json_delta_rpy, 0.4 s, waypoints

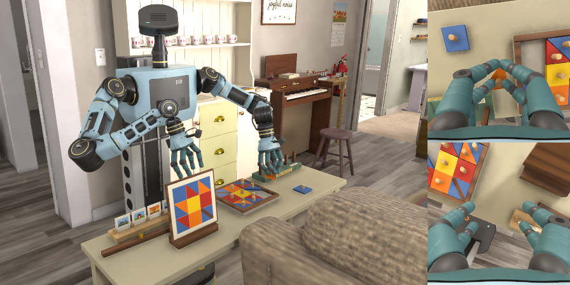R 407 -135 934, 33 14 -93, 38 -93 0, 69, tips 19 -43 131, 19 43 131, -19 43 131, -19 -43 131. L 508 194 866, 32 -5 -95, -14 -99 0, 0, tips 19 8 130, 19 -6 130, -19 -13 131, -19 12 131. Base. Camera 1298 -841 1407, -70 64 -31, 68 74 0

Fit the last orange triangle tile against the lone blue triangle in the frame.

{"right": {"position": {"x": 0.1, "y": 0.1, "z": 0.0}, "index": {"index_x": 0.0, "index_y": 0.3, "index_z": -0.3}, "middle": {"middle_x": 0.0, "middle_y": 0.6, "middle_z": -0.4}, "ring": {"ring_x": 0.0, "ring_y": -0.1, "ring_z": -0.1}}, "left": {"position": {"x": -0.6, "y": -17.5, "z": -0.2}, "rotation": {"roll": 0.2, "pitch": 0.0, "yaw": 20.1}, "thumb": {"thumb_x": 0.0, "thumb_y": -1.7, "thumb_z": -0.1}, "index": {"index_x": 0.0, "index_y": 3.2, "index_z": -1.1}, "middle": {"middle_x": 0.0, "middle_y": 3.1, "middle_z": -1.1}, "ring": {"ring_x": 0.0, "ring_y": -2.9, "ring_z": -0.9}}, "base": {"forward": -0.1, "left": 0.2, "turn_left": 0.0}}
